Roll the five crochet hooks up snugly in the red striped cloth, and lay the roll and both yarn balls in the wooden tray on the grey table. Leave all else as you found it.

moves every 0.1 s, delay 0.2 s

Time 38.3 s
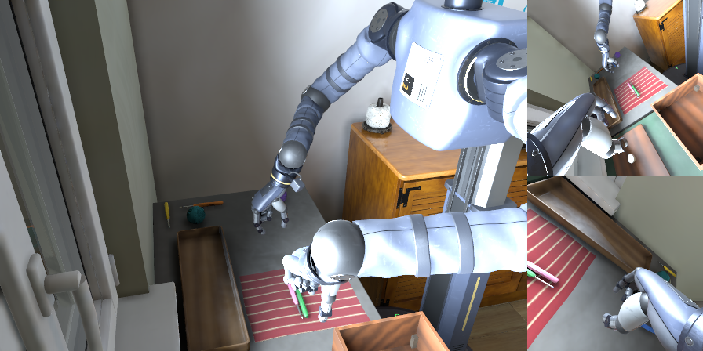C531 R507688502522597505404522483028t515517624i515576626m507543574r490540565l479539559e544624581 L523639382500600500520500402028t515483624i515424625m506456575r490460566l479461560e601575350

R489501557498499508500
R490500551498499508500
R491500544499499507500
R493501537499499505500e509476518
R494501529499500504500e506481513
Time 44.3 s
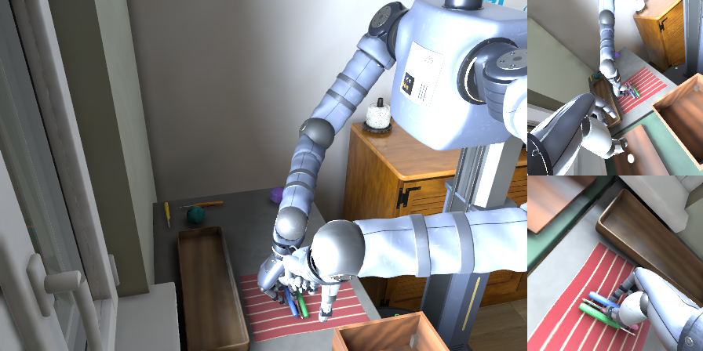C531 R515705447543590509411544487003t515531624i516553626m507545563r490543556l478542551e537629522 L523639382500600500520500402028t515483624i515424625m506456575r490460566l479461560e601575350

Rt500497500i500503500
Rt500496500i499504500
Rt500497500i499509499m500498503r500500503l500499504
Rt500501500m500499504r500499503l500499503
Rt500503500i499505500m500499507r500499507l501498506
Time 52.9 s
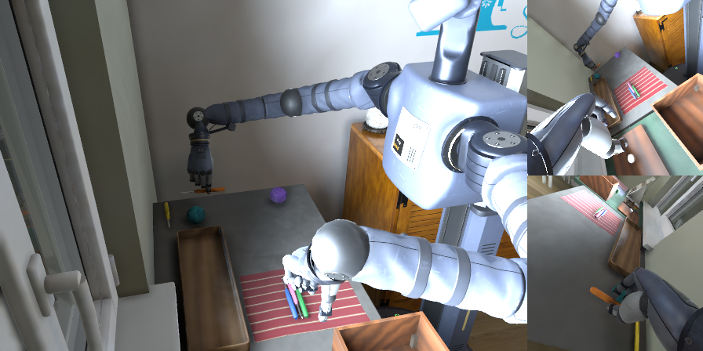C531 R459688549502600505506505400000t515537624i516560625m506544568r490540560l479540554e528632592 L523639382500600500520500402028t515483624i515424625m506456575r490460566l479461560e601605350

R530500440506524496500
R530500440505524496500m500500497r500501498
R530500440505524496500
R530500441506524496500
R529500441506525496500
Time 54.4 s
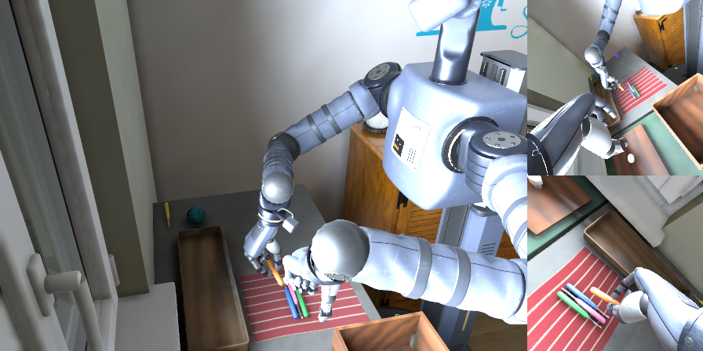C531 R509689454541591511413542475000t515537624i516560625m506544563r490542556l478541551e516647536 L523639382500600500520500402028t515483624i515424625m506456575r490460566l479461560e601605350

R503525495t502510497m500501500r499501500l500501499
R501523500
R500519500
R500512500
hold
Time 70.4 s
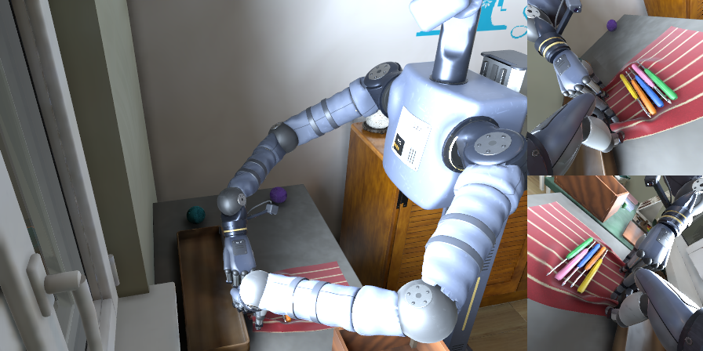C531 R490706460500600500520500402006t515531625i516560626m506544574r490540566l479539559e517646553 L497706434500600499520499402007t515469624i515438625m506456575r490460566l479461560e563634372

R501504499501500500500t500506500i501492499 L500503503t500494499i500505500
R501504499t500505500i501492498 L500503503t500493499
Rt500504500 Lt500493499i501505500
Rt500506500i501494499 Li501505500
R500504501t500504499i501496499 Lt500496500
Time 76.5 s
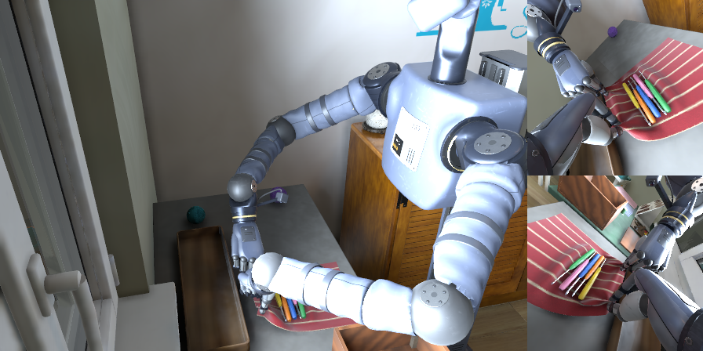C531 R495696461492600499520501402000t515538625i517552626m506545563r490543556l478542551e516642560 L501696435492600497520499402000t514461625i516447626m506455563r490457556l478459551e568628366

R528486507499501509500 L528486504498500509500
R531491508499500509500 L531491505498500509500
R534496508499500509500 L533496505498499509500
R534503509499500509500 L534502505498499509500
R532509508498500510500 L532508505498500509500
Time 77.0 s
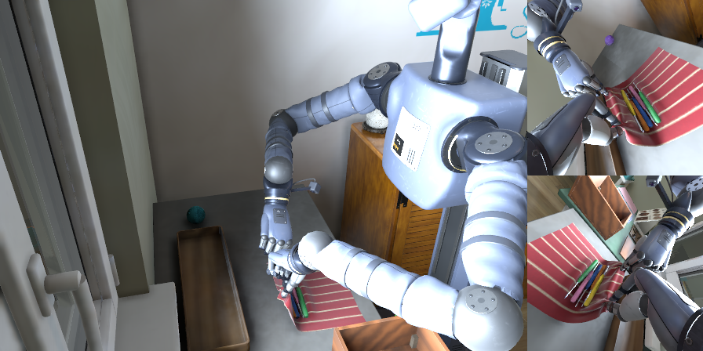C531 R509686464473596495520501402000t515538625i517552626m506545563r490543556l478542551e519642569 L515687438474596494520499402000t514461625i516447626m506455563r490457556l478459551e580624358

R529515508498500511500e517518508 L530515505497500510500
R527520507498500511500 L527520504497500511500
R521526505498500512500 L521525503497500512500
R516529504498500512500 L515528502497500512500
R509528503499500509500 L509526501498500509500
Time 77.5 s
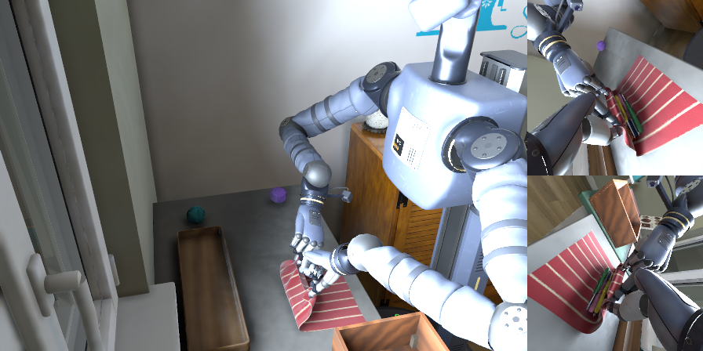C531 R525691468456589491520500402000t515538625i517552626m506545563r490543556l478542551e527651573 L530692441456589490520499402000t513461625i516447626m506455563r490457556l478459551e594629355

R502523502499500505500 L503521499499500506500
R499513501 L500513498
R500506502
hold
L500501499
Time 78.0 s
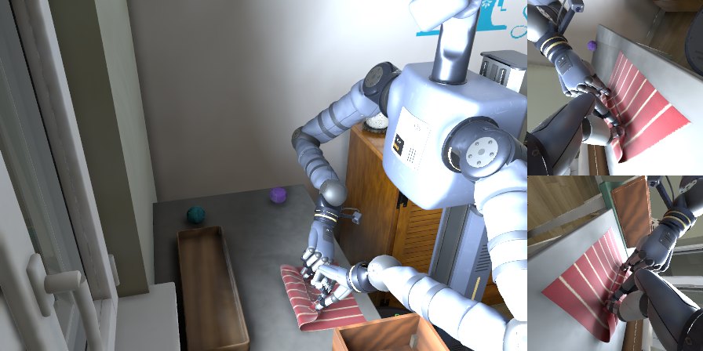C531 R529703468444582489520500402000t515538625i517552626m506545563r490543556l478542551e536659576 L534703442444582488520500402000t513461625i516447626m506455563r490457556l478459551e601638358

hold
hold
hold
hold
hold
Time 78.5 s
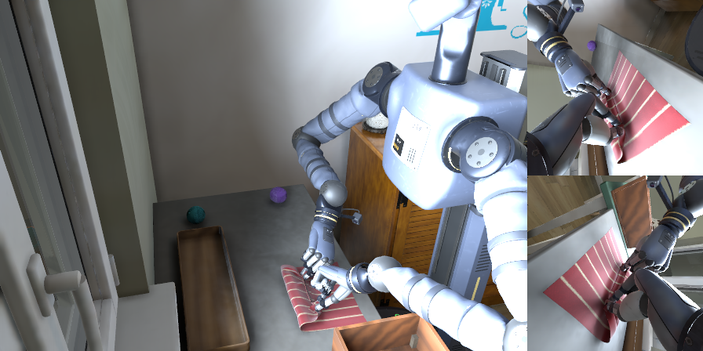C531 R529703468444582489520500402000t515538625i517552626m506545563r490543556l478542551e537659576 L534703442444582488520500402000t513461625i516447626m506455563r490457556l478459551e601638358

hold
hold
hold
hold
hold
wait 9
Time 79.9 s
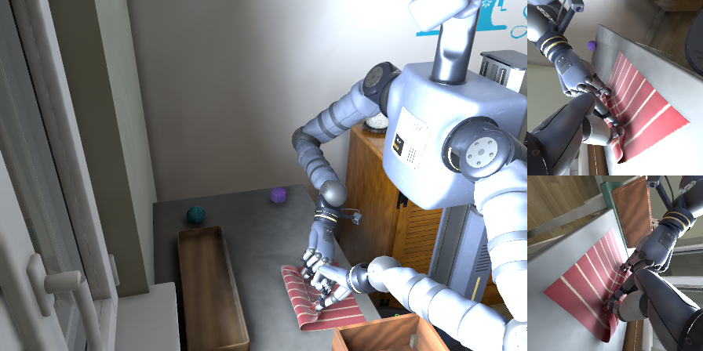C531 R529703468444582489520500402000t515538625i517552626m506545563r490543556l478542551e537659576 L534703442444582488520500402000t513461625i516447626m506455563r490457556l478459551e601638358

hold
R499500501t502520492i504480491 L500500498t504480492i504521491
R499499502t502509496i502491496m500500503r500499502l500499501 L500499497t503491496i502509496m500501503r500501502l500501501
R499499503t500491499i499511500m500498507r500498507l501498505 L500498496t502510499i499488500m500500506r500502506l501502505
R499497503t500478500i498525500m500499507r500498506l500499505 L500497497t501523500i498475500m500502509r500501506l501503506
R501489502501501499500t500475501i498524499l500499504 L502489499500499498500t501526501i499477499m500500504r500501504l500501507
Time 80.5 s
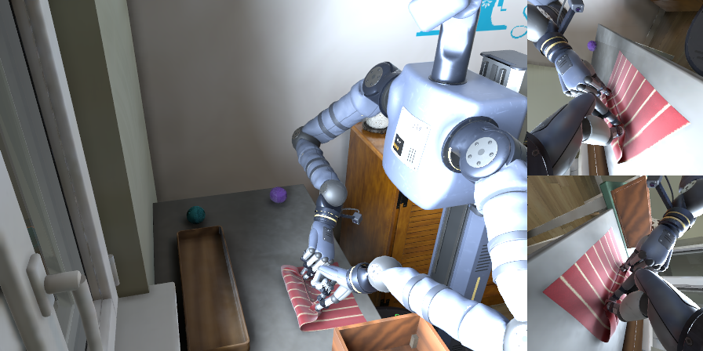C531 R529703468444582489520500402000t515539624i516553626m506545563r490543556l478542551e536659576 L534703442444582488520500402000t514460624i516446626m506455564r490457556l478459551e601638357

R505480501501500497500t500483500i499517499m500500502r500500502 L505481502501500496500t500517501i499484499m500500502r500500502l500500504
R512480503502500491500t500494500i500505499m500500502r500500502l500500502 L512481503502500490500t500506500i500496499m500500502r500500502l500499503
R518485506504500484500m500500504r500500502 L520485503503500484500m500500504r500500502
R524492509505500479500i500499500r500500502 L526492503504500479500i500501500r500500502l500500501e491480494
R527497511505500477500r500500502l501500501 L529498502505500477500r500500502
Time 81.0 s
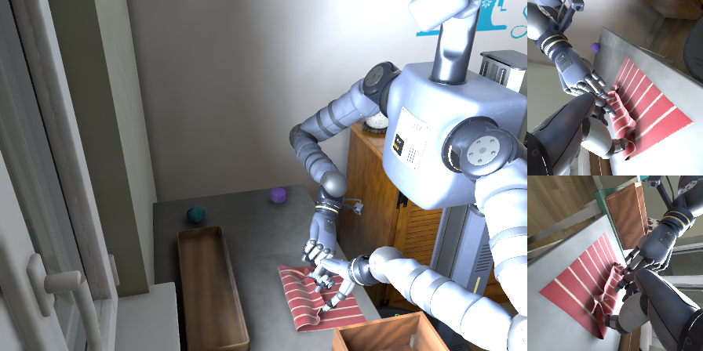C531 R531696470450586490520501402029t515516624i515578625m506543571r490541563l478540557e534656576 L537696442450586489521500402029t515484625i515422625m506456571r490459563l479461559e600633355

R525501511504500477500m500500501 L528500503505500477500
R523501509504500479500 L525501503504500479500r500501501
R519501508504500483500l500499501e495494503 L521501502503500483500r500501501
R515501506503500486500 L517501501503500486500
R508501503502500492500 L509501500502500492500
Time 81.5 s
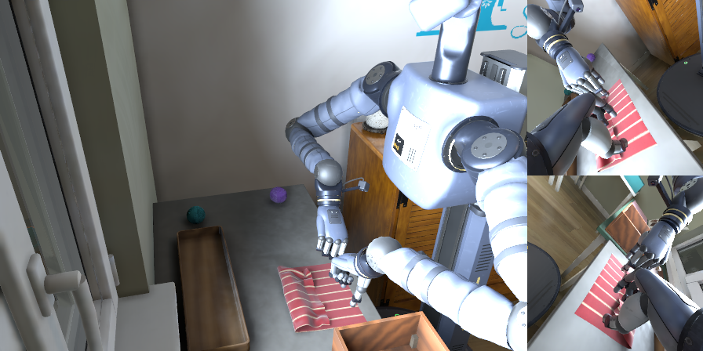C531 R546695475487599498520501402029t515516624i515577625m506543574r490541566l479540558e531652578 L553695443487599496520499402029t515484624i515423625m506456574r490459566l478461560e597625353

R503500501
L500500500
R500500500
R499502500 L500502500
R499514498 L498514497
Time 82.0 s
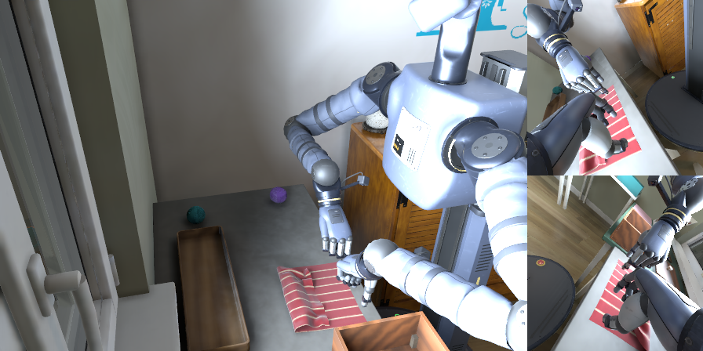C531 R551695477500600501521501402029t515516624i515577625m506543574r490541566l478539559e530651578 L558695444500600499520499402029t515484624i515423625m506456574r490460566l478461560e597625353

R499525497 L497525495
R499526498 L498526496
R500521499 L499521499
R500511500 L500512500500500500500
hold
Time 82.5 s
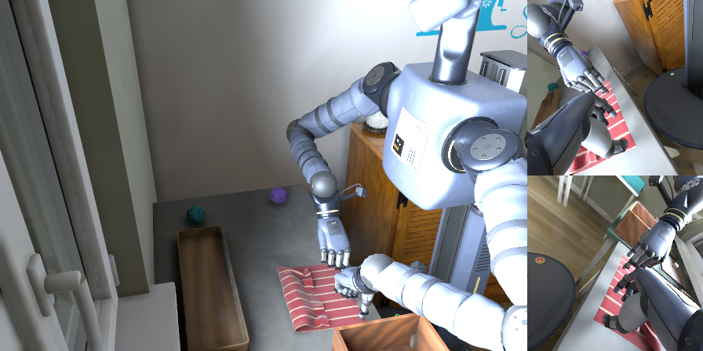C531 R550705476500600501521501402029t515516624i515577625m506543574r490541566l478539559e532654578 L557705442500600499520499402029t515484624i515423625m506456574r490460566l478461560e596628354

R500502501
Ri500500501
Rt500504500i500497501 Lt500496500i500504500
R500502499t500505500i500496500 L500502501t500495500
R500503498t500505500i500495500 L500502502
R500503498t500505500i500494500 L499502502t500495500i500504500
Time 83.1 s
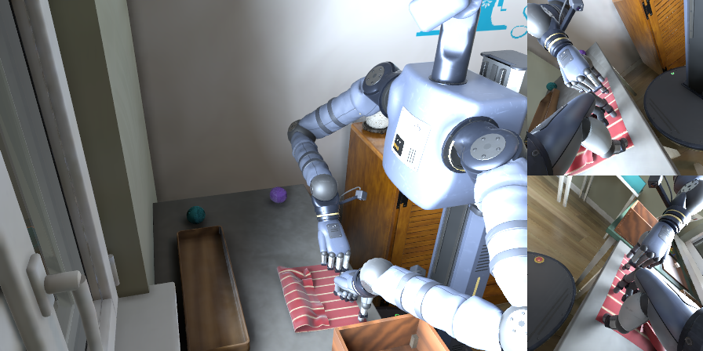C531 R550706476500600500521500402027t515518624i515576626m506543574r490541566l478539559e533654578 L557706442500600500520500402027t515482624i515424625m506456574r490460566l478461560e596629355

R500503498 L499502502i500504500
R500503498t500505500i500495500 L499502502t500495500i500504500
R500503498t500505500i500494500 L500502503t500495500i500504500
R500503498t500505500i500494500 L500502503t500495500i500504501
R500503498t500505500i500494500 L500502502t500495500i500504501
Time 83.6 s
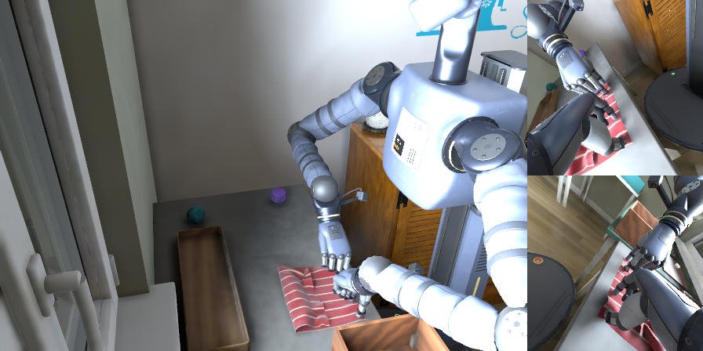C531 R551706474500600500521500402018t515524625i515570625m506543574r490541566l478539559e533655576 L556706444500600499520499402020t515478625i515429625m506456574r490460566l478461560e595630355

R500503498t500505500i501494500 L499502502t501494499i500504500
R500503498t500505500i501494500 L499502503t500494500i500506500
R500503498t500505500i501494500 L500502503t500495500i500506500
R500504499t500505500i501494500 L500502502
R501504499t500505500i501494500 L500502502t500495500i501506500
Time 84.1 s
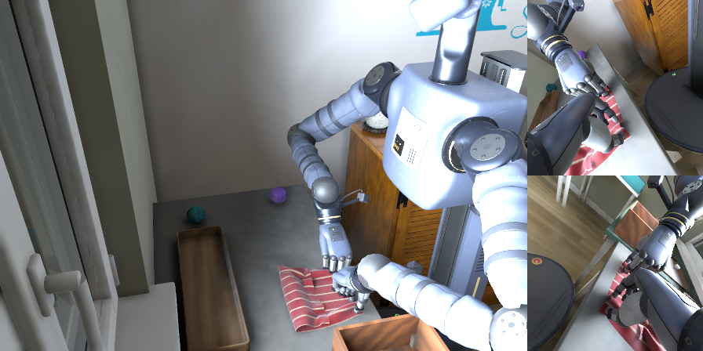C531 R551706473500600500521500402007t515530625i515562626m506543574r490541566l478539559e532656575 L556706446500600500520500402009t515470624i515437625m506456574r490460566l478461560e594631356

R501504499t500505500i501493500 L500502502t500495500i501506500
R501504499t500506500i501493500 L500502502t500495500i501506500
R501504499t500506500i501493499 L500502502t500495500i501506500
Rt500506500i501492498 Lt500495500i501506500
Rt501508499 Lt500495500i501506499
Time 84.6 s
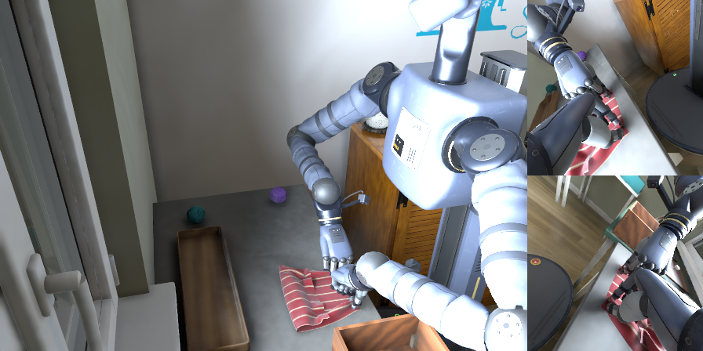C531 R551706471500600500521500402000t515537625i516554626m506543574r490541566l478539559e532657573 L556706447500600500520500402000t515464625i516444626m506456574r490460566l478461560e593632357

Rt501509497i501491497m500500499 Lt500494500i501507498
Rt502517494i503483494m500500497r500500497l501500498 Lt500492499
Rt503522491i504477491 Lt501494498i501506498
Rm500500497r500500497l501501497 Lt502487495i502513495m500500498r500500498l501500498
Rm500500497r500500497 Lt503480492i504520492m500500497r500500497
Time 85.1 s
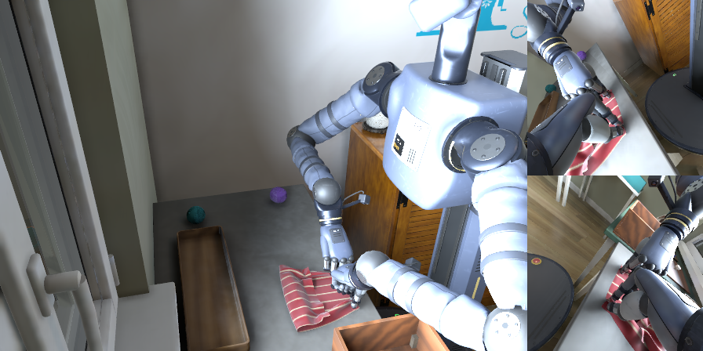C531 R551706471499600501521501402000t514539625i517552626m506543572r490541564l479539558e532657572 L556706448500600499520499402000t514461626i516446626m506456574r490460566l478461560e592632357

Rt503524491i504478490m500500497r500500497l501500498 Lt503477491i504522491l501500497
Rm500500497r500500497l500500498 Lm500500497r500500497l501500497
Rm500500497r500500497l500500498 Lm500500497r500500497
Rm500500497l500500498 Lm500500497r500500497l500500498
Rm500500497r500501497l500501498 Lm500500497r500500497l500500498
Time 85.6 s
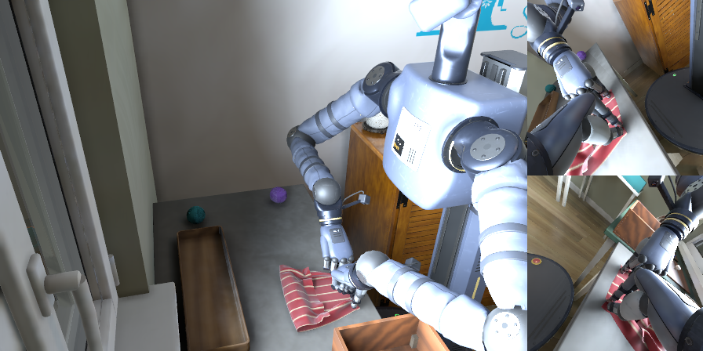C531 R551706471499600501521501402000t514539625i516552626m506544568r490540560l479540555e532657572 L556706448500600499520499402000t514462625i516448626m506456571r490460562l479461556e592632357

Rm500500497l500501498 Lm500500497l500500498
R500502500m500501498 Lm500500497r500499497l500499498
R500498501m500501498r499501499l500501499 L500497498m500500497l500499498
R499493502m500501499l500501499 L500492497m500500497
R498487502 L499487496r499499498l500499498
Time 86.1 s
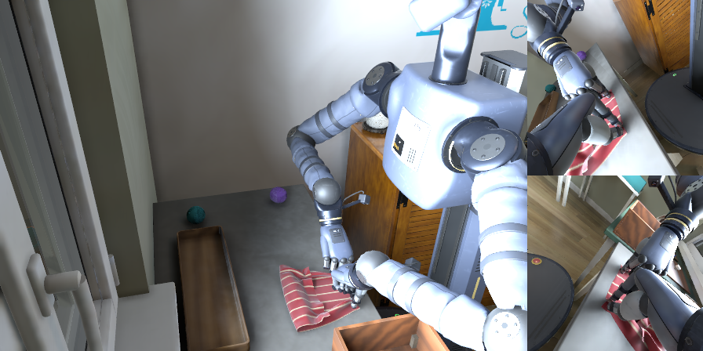C531 R551706471500600501521501402000t514539625i516552626m506544564r490541557l478541552e532657572 L556706448500600499520499402000t514462625i516448626m506456566r491460558l479460553e592632357

R498485503r500501499 L499485496m500499498
R497487503 L498487497r499499499l500499499
R497491502r500501499 L499490498r500498499
R498495502 L499495498
hold
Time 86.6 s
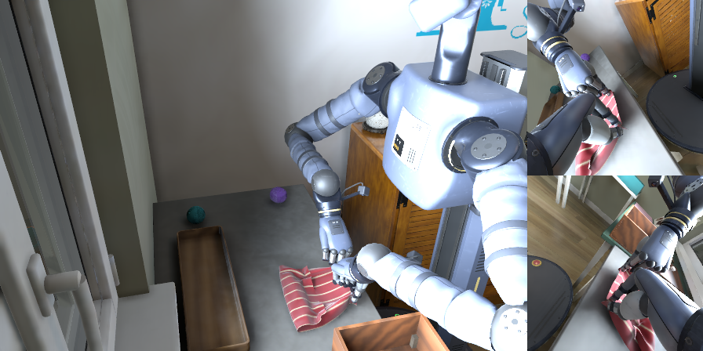C531 R550700472500600501521501402000t514540625i516553626m506545563r490542556l478542551e530655573 L555699446500600500520500402000t514462625i516448626m506455563r490459556l478459551e593629355

hold
hold
hold
hold
hold
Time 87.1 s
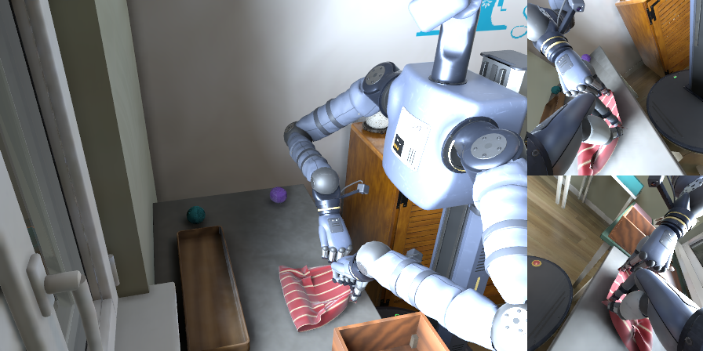C531 R550699472500600501521501402000t514540625i516553626m506545563r490543556l478542551e530654573 L555698446500600500520500402000t514462625i516448626m506455563r490457556l478459551e593628355

R493490500501500498500 L493490497500500498500
R484478498501500496500 L485479495500500496500
R477471496501500496500 L478473494500500495500e485484499
R473469496501500496500 L474470493500500496500
R469470495502500496500 L469471492500500496500
R465474494502500496500 L466476492500500496500
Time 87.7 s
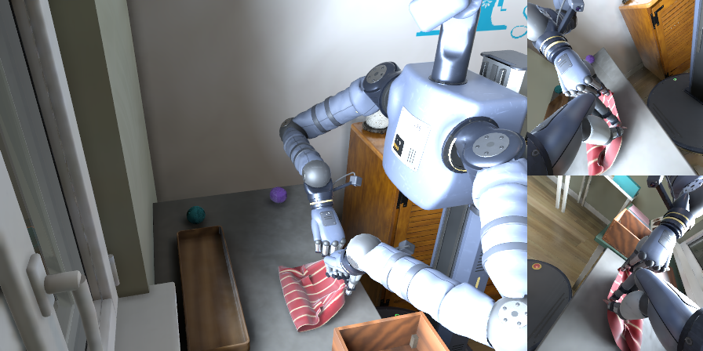C531 R545691471504600501521500402000t514540625i516553626m506545563r490543556l478542551e525649572 L550691445505600500520499402000t514462625i516447626m506455563r490457556l478459551e590624355

R460481493501500496500 L462482491501500496500
R458488492501500497500 L459488491501500497500
R457496492501500497500 L458496490500500497500
R456503492501500496500 L458503490500500496500
R457511493501500496500 L460511491500500496500
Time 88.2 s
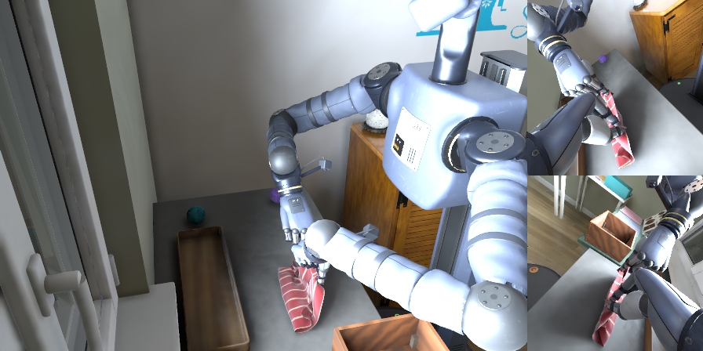C531 R526679467511599503520501402000t514540625i516553626m506545563r490543556l478542551e517641567 L531680441511599502520500402000t514461625i516447626m506455563r490457556l478459551e580621357

R460518493501500496500 L462519491500500496500e475508517
R465526494501500496500 L467526492501500496500e477510518
R472533496501500497500 L473531493501500496500
R481536498501500497500 L482535495500500496500
R488535499501500497500 L489534496500500497500
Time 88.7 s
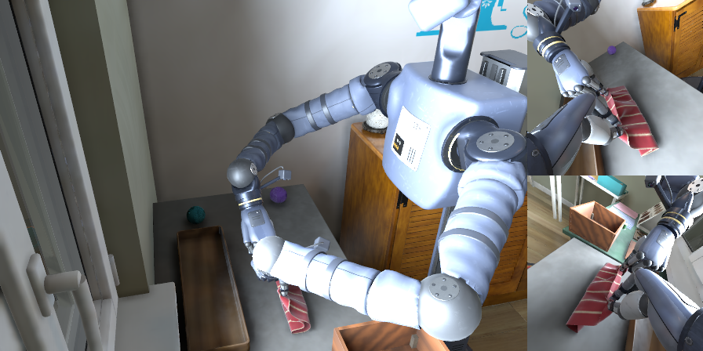C531 R505686463519598504521500402000t514540625i516553626m506545563r490543556l478542551e515641558 L511686437519598504520500402000t514461625i516447626m506455563r490457556l478459551e566625366

R494530500501500498500 L496529498
R499524501 L500523499499500499500
R501514502 L501513499
R500505502 L501505499
hold
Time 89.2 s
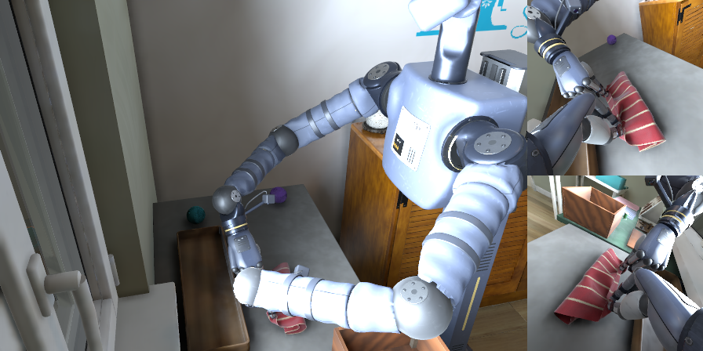C531 R499702462524597506521501402000t514540625i516553626m506545563r490543556l478542551e517647551 L506702436524597505520500402000t514461625i516447626m506455563r490457556l478459551e562634373

hold
hold
hold
hold
hold
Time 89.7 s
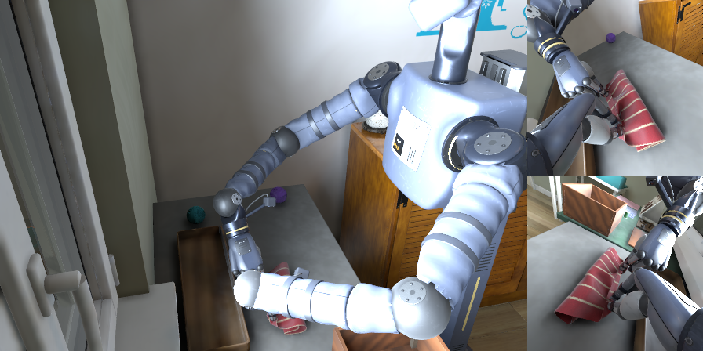C531 R499704462524597506521501402000t514540625i516553626m506545563r490543556l478542551e518648551 L506703436524597504520499402000t514461625i516447626m506455563r490457556l478459551e562634374

hold
R499500504t503520492i504479491 L500500496t503479492i504520492
R498499506t502505497i501494497m500499503r500499502l501499502 L501499494t502494497i501505498m500501503r500501502l500501501
R498499507t501481501i499519501m500498507r500498507l501499503e498496506 L501499493t501518500i499480501m500501506r500502507l501502506
R497499507t502466500i499530499m500499507r500498506l501498507 L500498492t501532500i498465500m500502509r500502506l501502505
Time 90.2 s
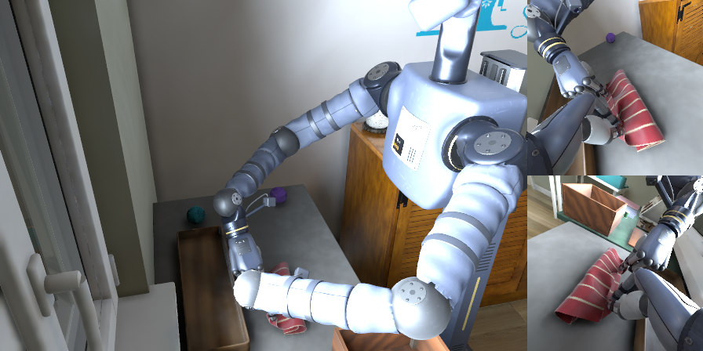C531 R499704462524597505521500402000t514540625i516553626m506545563r490543556l478542551e518648551 L506703436524597504520499402000t514461625i516447626m506455563r490457556l478459551e562634373

R490493505t501465500i499531499m500500505r500499508l501498506 L493494491t500535500i499468498m500500506r500501508
R485486502t500480499m500500502 L487487492t500520499i500481498m500500503l500500502
R489475502500502500500i500507499m500500504r500500502l500500502 L491475495500499500500t500507499i500496498m500499504r500501503e496485496
R498467502501505501500i500501500r500500501l500500501 L499467497499495501500m500500503r500500501l500500502
R506475506502514503500l500500501 L507474498497486502500i500501500l500500502
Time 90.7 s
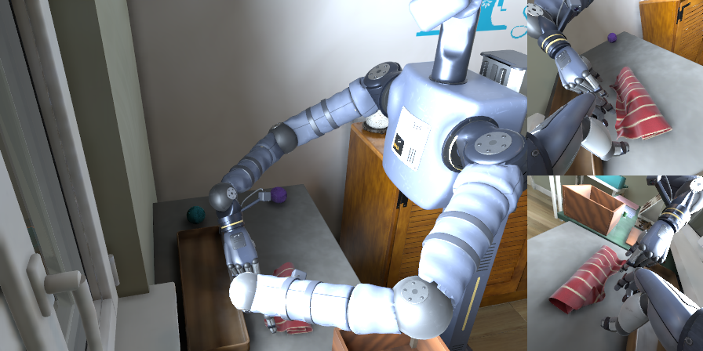C531 R495700465524597506521501402041t515508624i515585626m506543571r490540565l479539558e516645552 L503700432524597504520499402042t515492625i515413625m506456571r490460565l479461556e561633373

R512488508502522504500 L512488499496478503500
R514498509502526504500 L514498499496473504500
R512500508502528505500 L513501499497472504500l501500501
R512502508502528505500 L513502499497472504500
R513503508502528505500 L513502499496472504500
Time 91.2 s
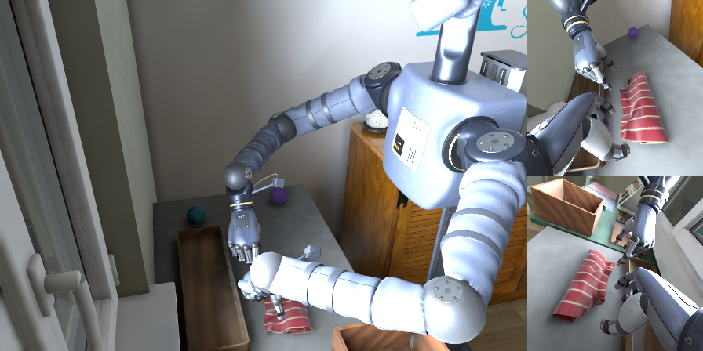C531 R498691468519598502491504401043t515507624i515587626m506543574r490540566l479539559e517642565 L506690430518598505548495413043t515493624i515414625m506456574r490460566l478461559e571625363

R513502508502528505500 L513502500496472503500
R512502508502528505500 L513503500496472503500
R511502508502528505500 L512503499496472504500
R511502507503527505500 L510502499496473504500
R510502506503524505500 L509501499496476503500
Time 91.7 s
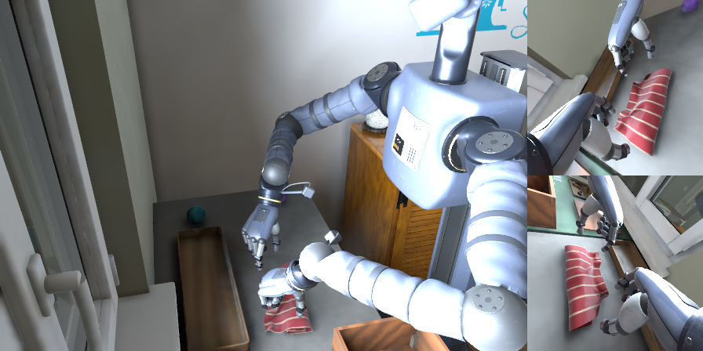C531 R505692472510599498442504419043t515507624i515587626m506543574r490540566l479539559e523646573 L513692430509599505586495449043t515493624i515414625m506456574r490460566l479461559e582623357

R509502506502521504500 L508501500497479503500
R507502505502518503500e504511489 L506501500497482503500
R506501504502514502500 L505501500498486502500e497508504
R503500501501508502500 L503500500499492501500e497503502
hold
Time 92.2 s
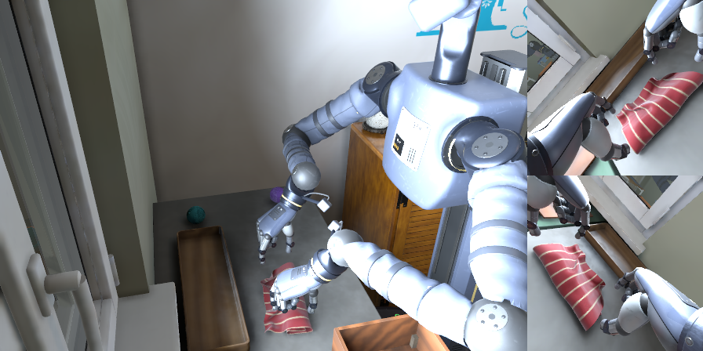C531 R509693476502600499413501451043t515507624i515587626m506543574r490540566l479539559e528655569 L518692430501600501599499489043t515493624i515414625m506456574r490460566l479461559e585631359

hold
hold
R508510501 L506511500
R515519501 L512520500
R513522500 L511523499
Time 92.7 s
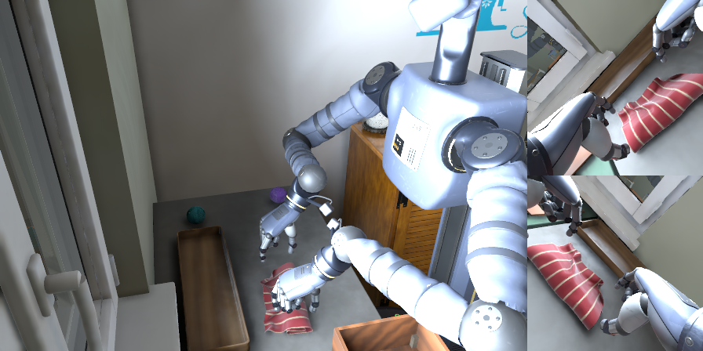C531 R510693476500600500410500457043t515507624i515587626m506543574r490540566l479539559e529656567 L518692430500600500600500496043t515493624i515414625m506456574r490460566l479461559e584632359

R506520500 L504520500
R501518500 L500518500
R500516500 L500515500
R500509500 L501509500
R501503500t500501500i500499500
